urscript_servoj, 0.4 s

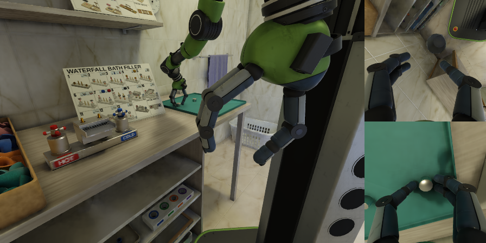R joints 59 17 52 -39 -74 -76, 261 -640 26, 5 3 -100, 87 50 6, 36, tips 0 -27 146, 12 25 146, -12 26 147. L joints 0 -44 136 0 -110 -1, 209 220 202, 38 0 -93, -93 0 -38, 60, tips 0 39 145, 12 -38 146, -12 -38 146. Torso joints 836. Base. Camera 286 413 314, -4 -93 -36, -100 5 -2
servoj([1.0357, 0.2980, 0.9066, -0.6741, -1.2868, -1.3318]) # right
rq_move(183) # right
set_thumb([0.000, -0.027, 0.146]) # right
set_index([0.012, 0.025, 0.146]) # right
set_middle([-0.012, 0.026, 0.147]) # right
servoj([0.0065, -0.7670, 2.3700, -0.0002, -1.9157, -0.0110]) # left
rq_move(134) # left
set_thumb([0.000, 0.039, 0.145]) # left
set_index([0.012, -0.038, 0.146]) # left
set_middle([-0.012, -0.038, 0.146]) # left
set_torso([0.836])
set_base([0.000, 0.000, 0.0000])

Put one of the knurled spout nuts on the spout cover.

rq_move(205) # right
set_thumb([0.000, -0.022, 0.146]) # right
set_index([0.012, 0.021, 0.146]) # right
set_middle([-0.012, 0.020, 0.147]) # right
servoj([0.0046, -0.7669, 2.3700, -0.0005, -1.9158, -0.0090]) # left
rq_move(133) # left
set_index([0.012, -0.039, 0.147]) # left
set_middle([-0.012, -0.039, 0.147]) # left
set_base([0.000, 0.000, 0.0002])
